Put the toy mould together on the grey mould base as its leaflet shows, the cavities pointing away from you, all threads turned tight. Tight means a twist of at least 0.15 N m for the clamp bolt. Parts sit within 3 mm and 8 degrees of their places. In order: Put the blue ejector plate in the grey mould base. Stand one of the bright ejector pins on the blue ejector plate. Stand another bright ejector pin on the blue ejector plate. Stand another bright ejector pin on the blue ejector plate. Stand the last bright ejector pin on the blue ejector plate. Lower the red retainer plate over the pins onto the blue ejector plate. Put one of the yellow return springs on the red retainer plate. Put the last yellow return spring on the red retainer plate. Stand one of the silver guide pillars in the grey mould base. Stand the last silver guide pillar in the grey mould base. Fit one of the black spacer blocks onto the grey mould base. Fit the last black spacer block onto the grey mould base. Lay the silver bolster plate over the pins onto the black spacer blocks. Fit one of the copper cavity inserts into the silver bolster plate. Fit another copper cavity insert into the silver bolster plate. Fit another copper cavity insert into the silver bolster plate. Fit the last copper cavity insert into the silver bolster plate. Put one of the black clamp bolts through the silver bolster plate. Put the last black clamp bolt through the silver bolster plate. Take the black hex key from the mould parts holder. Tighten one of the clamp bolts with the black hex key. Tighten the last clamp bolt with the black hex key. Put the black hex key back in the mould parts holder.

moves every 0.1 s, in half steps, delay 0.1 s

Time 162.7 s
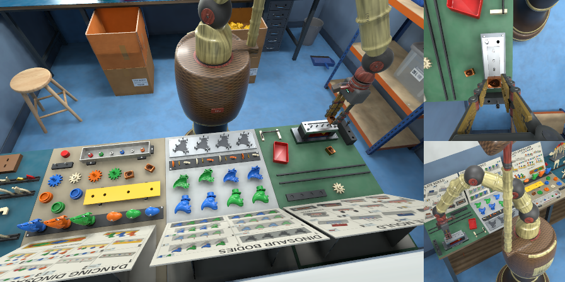C555 R635668400501600499485501599033e572521432

R495516504
R497512502
R497512502
R498510501
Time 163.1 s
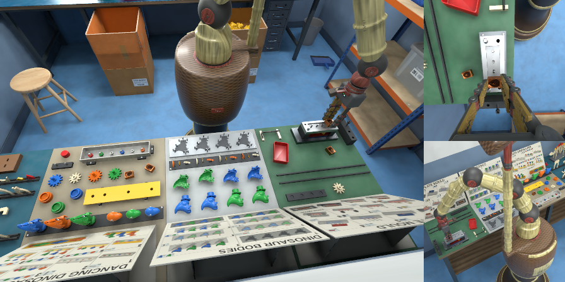C555 R635672401502600499485501599033e573523431

R498508501
R498504501
hold
hold
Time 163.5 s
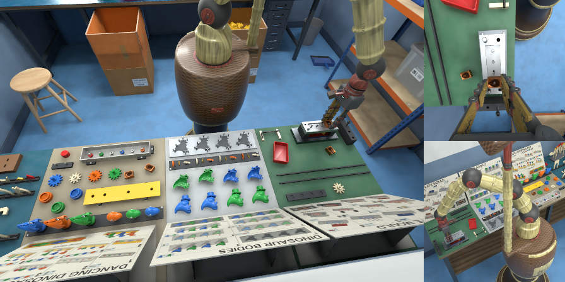C555 R635674400501600499485501599033e574524431

R498500501500500500510
R498500501500500500508
hold
R496500501499500498500
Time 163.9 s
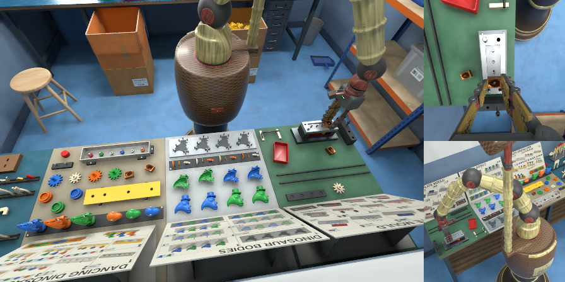C555 R636674400501600499485501599038e574524430

hold
R495500504
R497488502
R496470498500498500500
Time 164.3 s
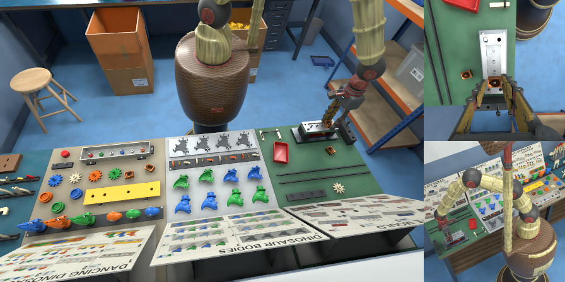C555 R635674400501600499485501599041e574524431

R498460474500492500500
R497468440500482500500
R498490410501474502507
R501508397501470502500
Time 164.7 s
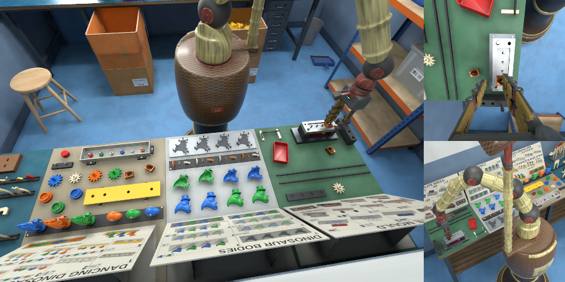C555 R635668389501600500474501597042e572523425

R500530410501472502500
R497554440498480501500
R496564471498490501500
R496554491497496500500
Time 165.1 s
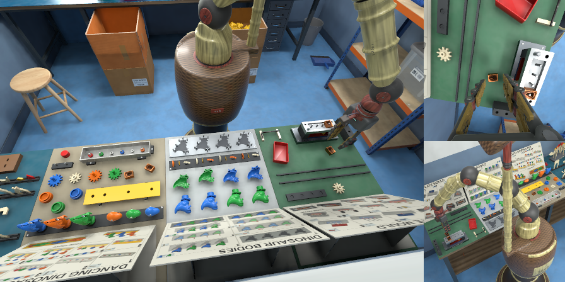C555 R635679375499600501460499592049e575533416

R498530501
R498512504
hold
hold
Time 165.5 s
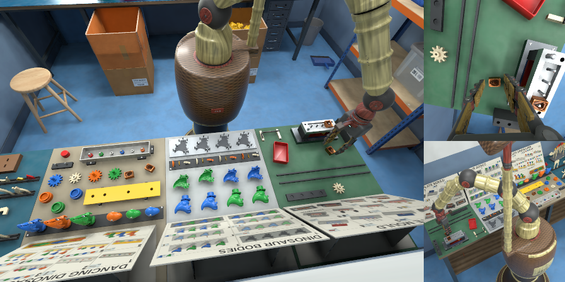C555 R636683375500600500460500591049e577536415

hold
R497496502
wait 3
R500512503
R500528503
R500536503
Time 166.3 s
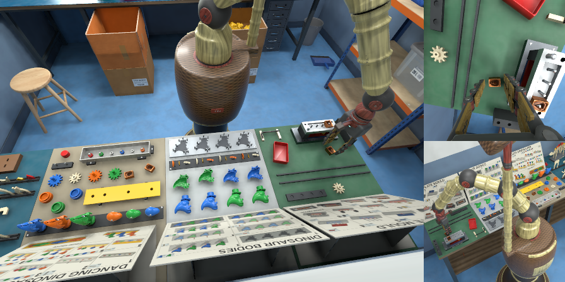C555 R636686375500600500460500592049e578538414

R498526501502500499500
R498512501
hold
hold
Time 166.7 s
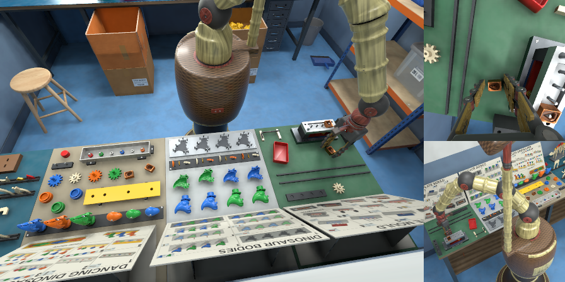C555 R636690375500600501460499592049e579541413

R497496502500500500474
hold
hold
hold
hold
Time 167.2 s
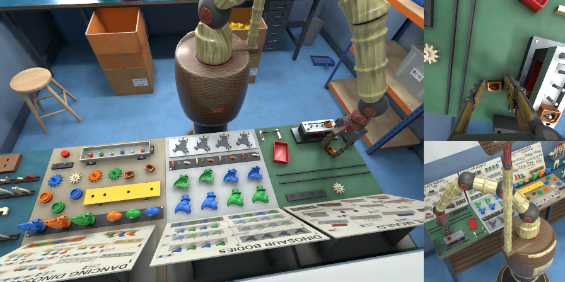C555 R636690375500600501460499592049e579541413

hold
hold
hold
hold
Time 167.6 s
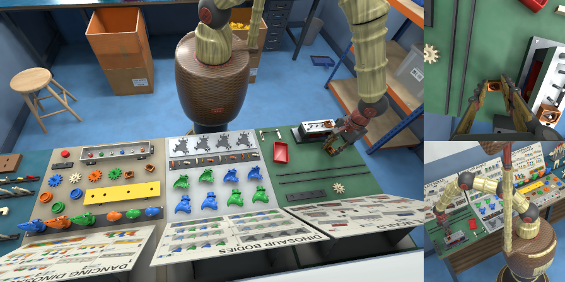C555 R636690375500600501460499592034e579541413

hold
hold
hold
hold
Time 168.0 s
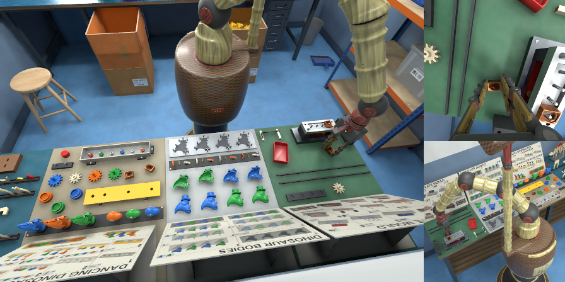C555 R636690375500600501460499592033e579541413

hold
R498476501
R498452501
R500422503
R496406508500502500500
R492400519500506500500
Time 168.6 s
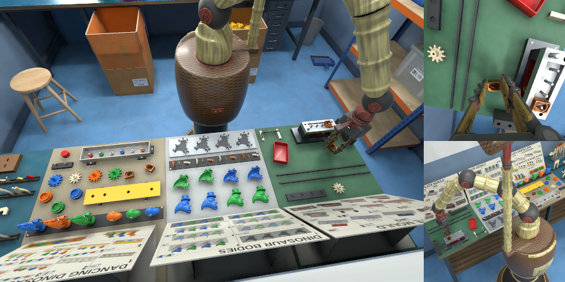C555 R636680375500600500460500592033e575532416

R485404534500510500500
R477420557500518503500
R472436573500524503500
R468452581501526502500
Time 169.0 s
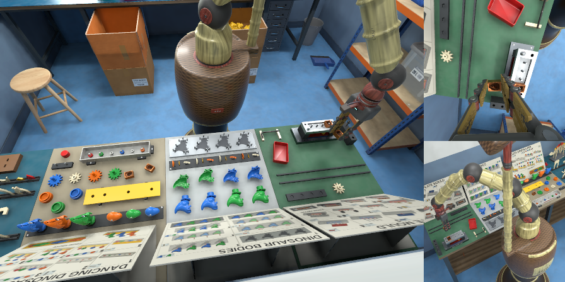C555 R632663383500600500469500595033e567519426

R469460575503524500500
R475470561503518500500
R483478540501512502500
R493488520501506502500
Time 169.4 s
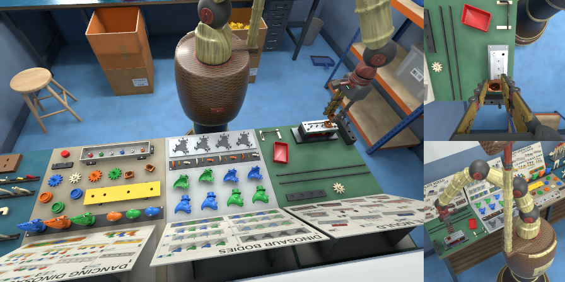C555 R627656397500600500483500599033e562511433

hold
R498496501
hold
hold
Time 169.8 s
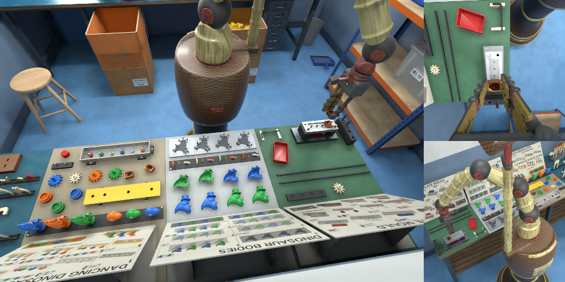C555 R627655399499600501485499599033e562511433

hold
hold
R497496502
hold
hold
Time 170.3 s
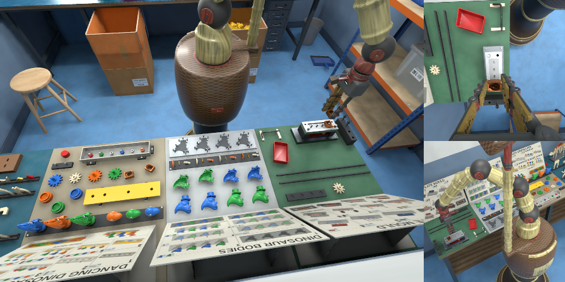C555 R626655399500600501485499599033e562511434

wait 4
R498514501
R497534502499500498500
R497550502
R497548502
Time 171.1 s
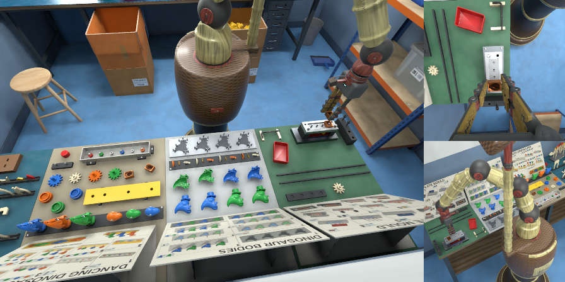C555 R626660399500600500485500599033e565514432

R497540502
R497532502
R497520502
R497516502
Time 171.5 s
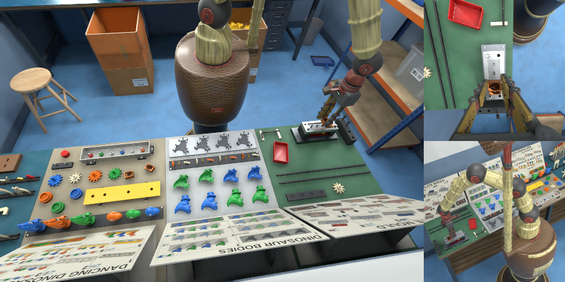C555 R627669399500600500485500599033e568519430

R498510501
R497510502
R498510501
R498510501
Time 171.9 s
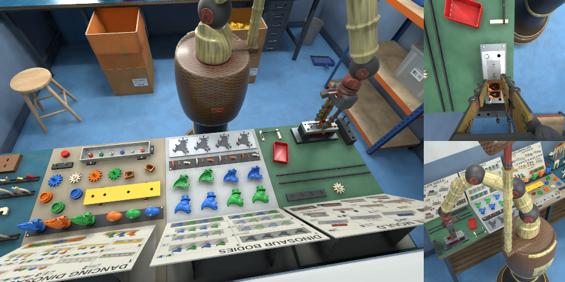C555 R626673399500600500485500599033e569521430

R498504501
hold
hold
R497498502500502500510
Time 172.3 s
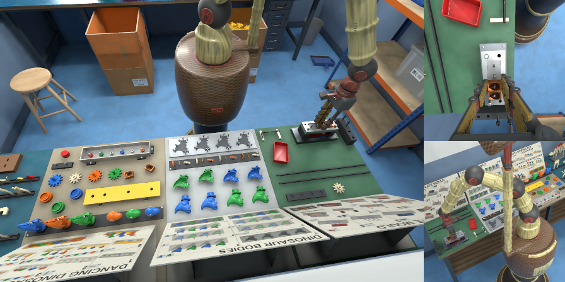C555 R627674399500600500485500599033e570521429

R497498502500502500509
hold
hold
hold
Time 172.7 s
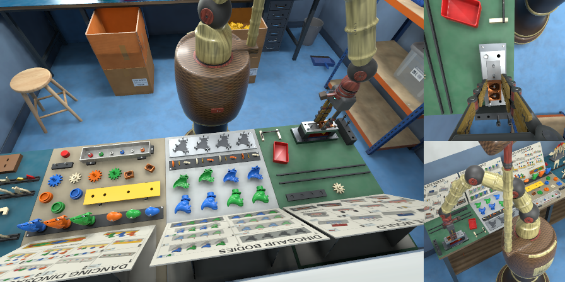C555 R626674399500600500486500599042e570521429

hold
R496486501
R492468499499502498500
R467458492499510498500
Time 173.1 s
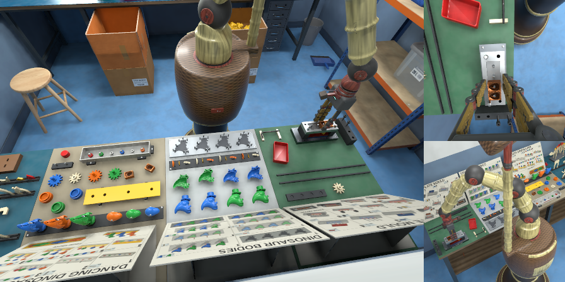C555 R626672399500600500486500599042e568520430

R431466484500522500500
R402480478503530500500
R392488476500536500500
R389492475500536500500
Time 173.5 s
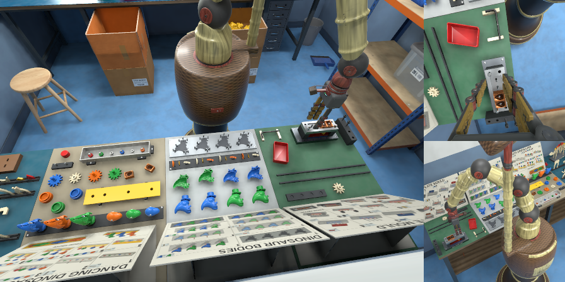C555 R609667394501600500506500600042e557513428

R390494477500536503500
R389494475500536503500
R389496475500536503500
R389496475498538501500
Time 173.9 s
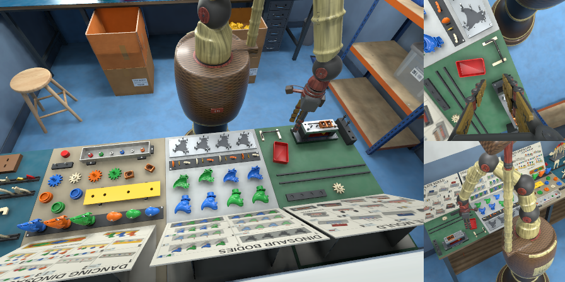C555 R586667389501600500531499595042e545508426

R389498475500538503500
R389498475500536503500
R389498475500536503500
R391498474498536501500
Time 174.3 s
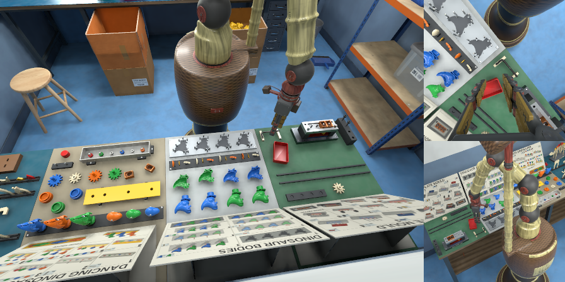C555 R564667383501600500555499584042e534505423

R389498475498536501500
R389498475500536503506
R390498472500536503500
R390500472500536503500
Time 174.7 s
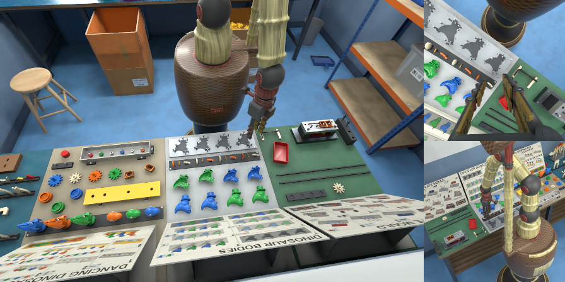C555 R541667378502600500574499567043e522504420

R390500472500538503500
R389500475500538503500
R389500475500536503500
R388500474500536503500
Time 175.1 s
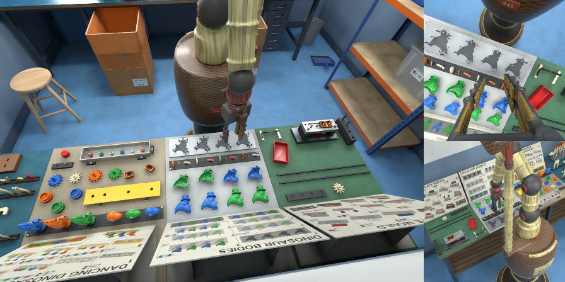C555 R519668372502600500589498545048e510504416

R390500472500536503500
R390500472500536503500
R390502472501536504500
R390502472501536504500
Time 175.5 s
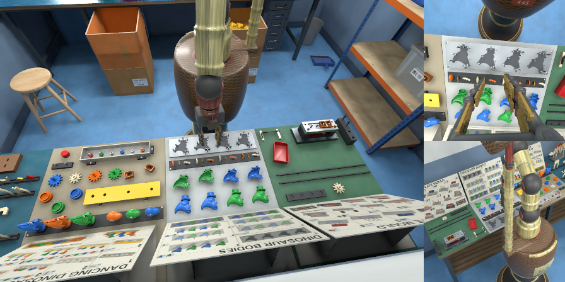C555 R496668366502600500598498520048e498506413

R389504471500536503500
R390504472500538503500
R390506472500538503500
R391508471500536503500
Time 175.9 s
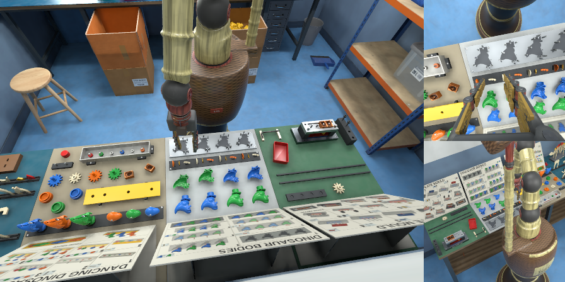C555 R474670360502600500600498494048e486509409

R390510472500536503500
R391514471501536504500
R393518473501536504500
R405530476500532503500
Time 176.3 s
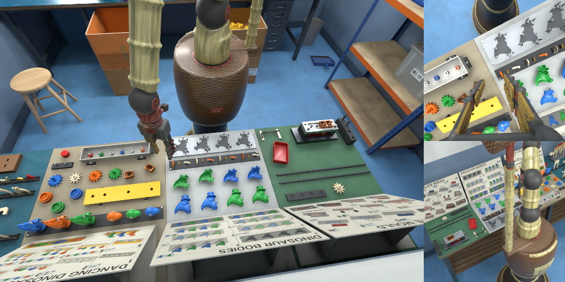C555 R451673355502600500595499469048e473515405

R421544481500526503500
R449552488500518503500
R478548494
R499532498
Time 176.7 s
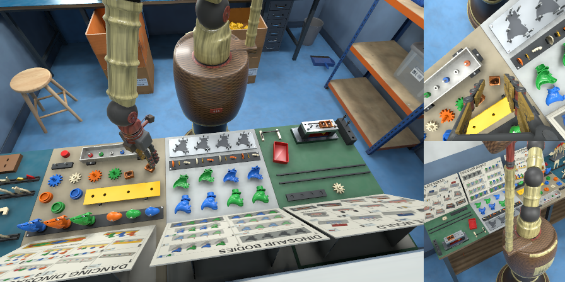C555 R439683352502600500590499456048e465524399

R504514499
hold
hold
hold
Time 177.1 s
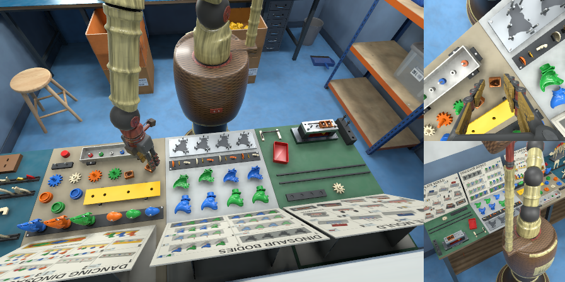C555 R439685352501600500590499456048e464525398

hold
hold
R504498502
R506498501
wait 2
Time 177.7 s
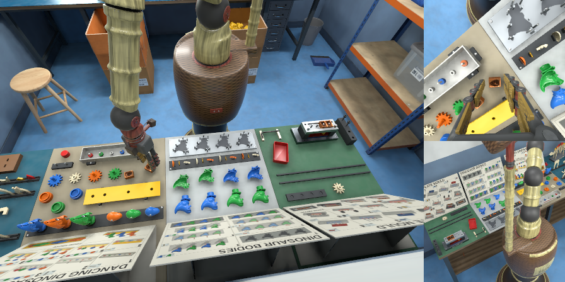C555 R440685351501600500590499456048e465526398

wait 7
R502508503500498500500
R504518505501498502500
R502524506
R501518502
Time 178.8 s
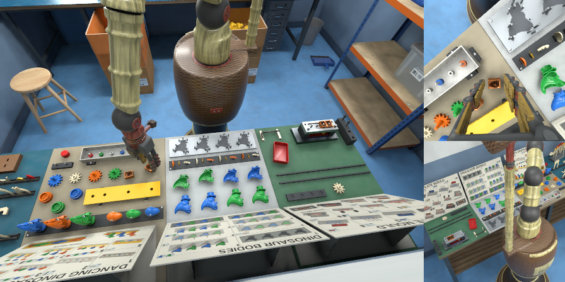C555 R440689352500600501590500457048e464528396

hold
R501500502
hold
R501496502500500500474
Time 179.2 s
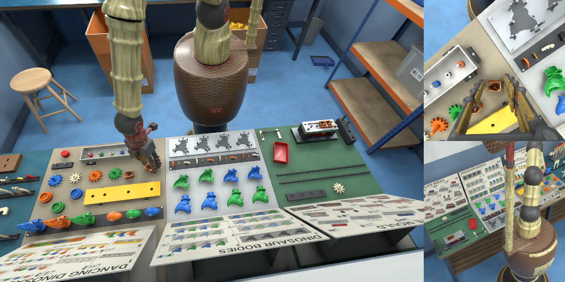C555 R440690352500600501590500457048e464529395

R501496502
hold
hold
hold
hold
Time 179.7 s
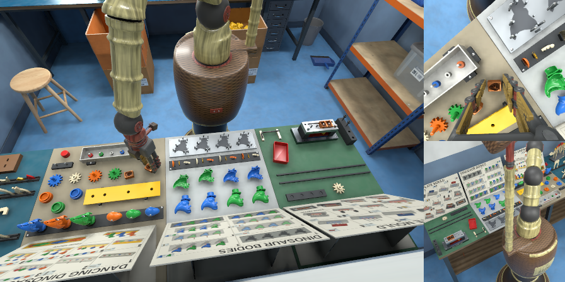C555 R440690352500600501590500457037e464529395

hold
hold
hold
hold
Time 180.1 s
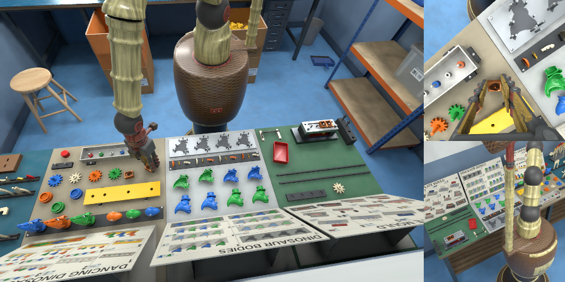C555 R440690352500600501590500457033e464529395

hold
hold
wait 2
R501472502
R504444502
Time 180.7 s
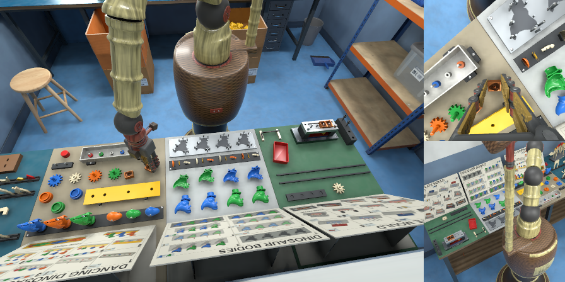C555 R440689352500600501590500457033e464528396

R512416503498494501500
R531406512500488500500
R560416517500480500500
R590438523502470499500
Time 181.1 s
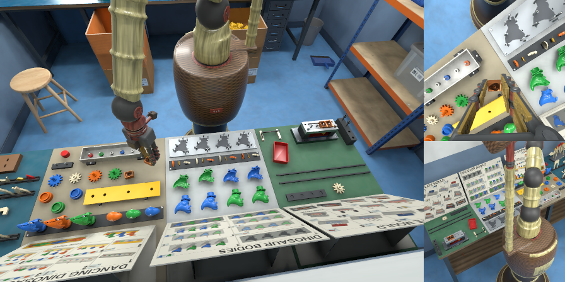C555 R446672353499600500593500464033e472515405

R606458528502464499500
R611468529502462499500
R613474531500462497500
R613478531500460497500
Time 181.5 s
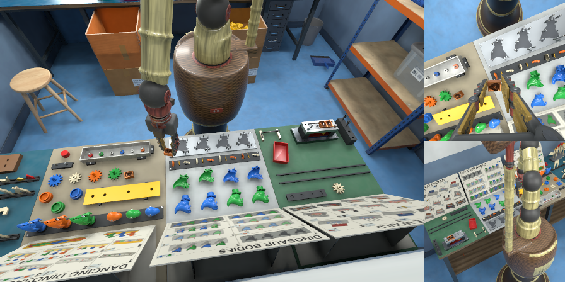C555 R468666359499600500599501490033e485507411

R614480532500460497500
R614484532500460497500
R614486532500462497500
R613486531500462497500
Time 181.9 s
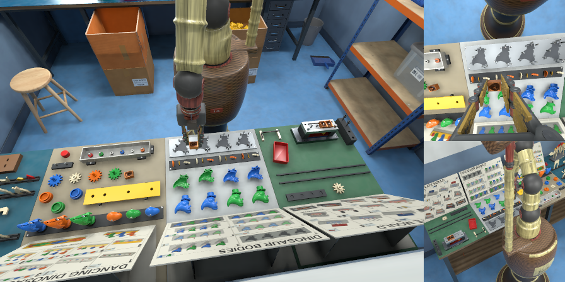C555 R492663365499600500599501517033e497503417

R613488531500460497500
R613490531500460497500
R613490531500460497500
R613490531500460497500
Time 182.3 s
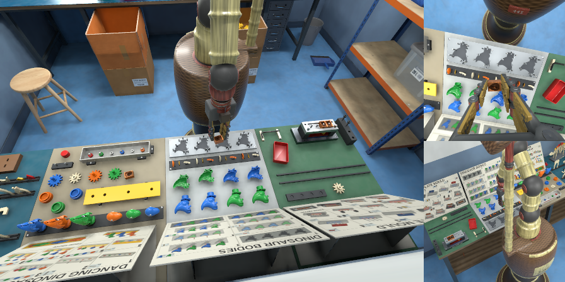C555 R515661371498600499590502544033e509500422

R613492531500460497500
R611492532502460496500
R611492532502460496500
R611492529502460496500
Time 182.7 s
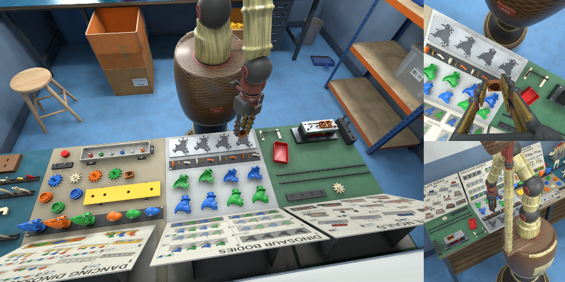C555 R538659377498600499574502567033e519500426

R611492529500460497500
R613492531500462497500
R613490531502462496500
R613490531502460496500
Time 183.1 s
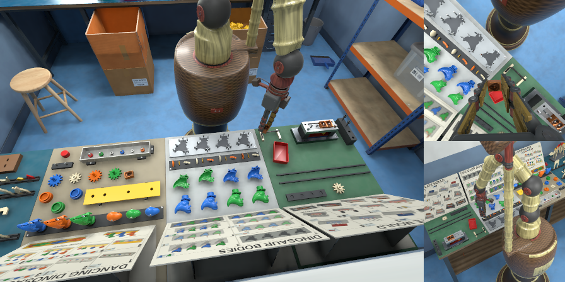C555 R562658383499600499553502585033e530500429

R611492529502460496500
R613492531500460497500
R614492530500460497500
R614492530500460497500
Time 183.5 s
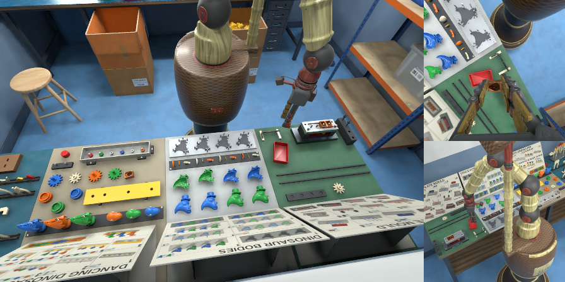C555 R588657390499600499524501597033e541503431

R613492531502460496500
R611492529502462496500
R609490529500462497500
R600492528500464497500
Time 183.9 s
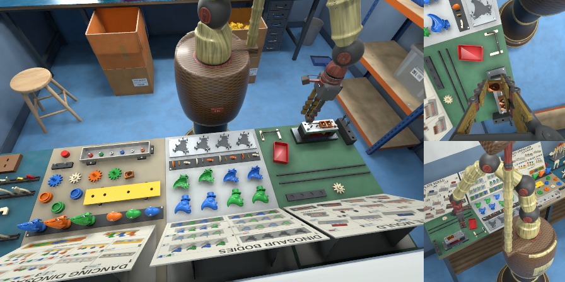C555 R611656396500600499497501600033e552506433

R578492522500472497500
R554494515500482497500
R526496508500490497500
hold
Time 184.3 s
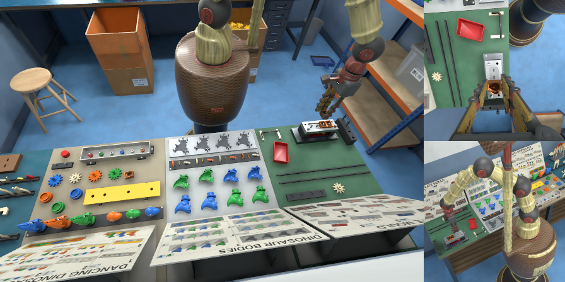C555 R621655399500600499486501599033e558509434

hold
hold
hold
hold
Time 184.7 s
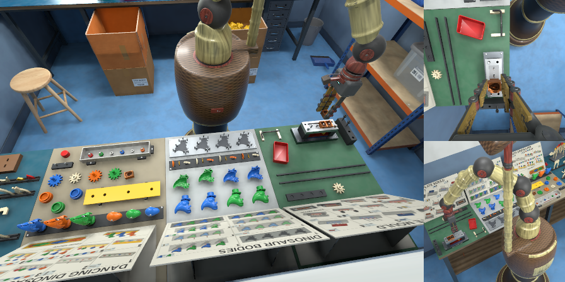C555 R621656399501600500485501599033e558509434

R497496502
R494494502
hold
Re517500492
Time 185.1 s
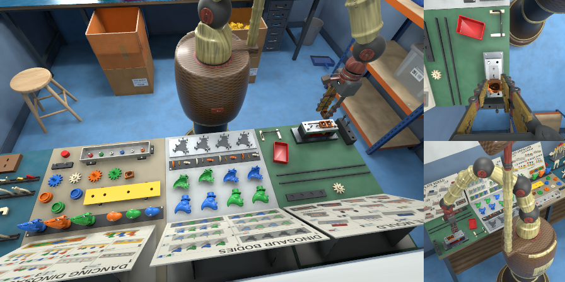C555 R620655399501600500485501599033e558509434

hold
hold
hold
hold
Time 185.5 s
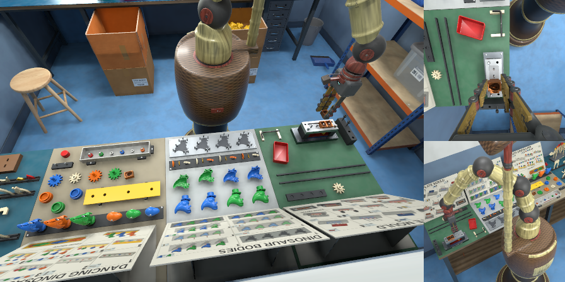C555 R620655399501600500485501599033e558508434

R497496502
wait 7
R497494502
hold
hold
hold
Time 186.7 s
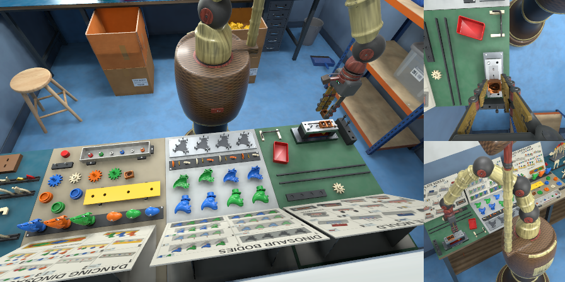C555 R620655399501600500485501599033e558508434

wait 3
R497514500
R497534500
R496550501
R497550500498500501500
R496542501
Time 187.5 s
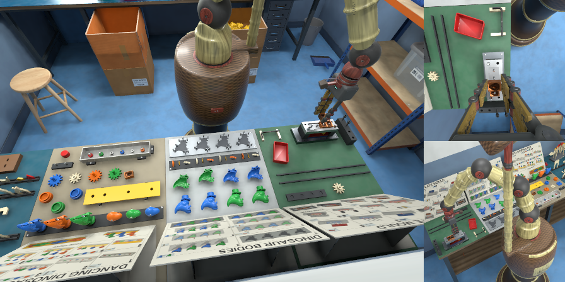C555 R620663398500600500485500599033e563513431

R496532501
R497522502
R497516502
R498512501
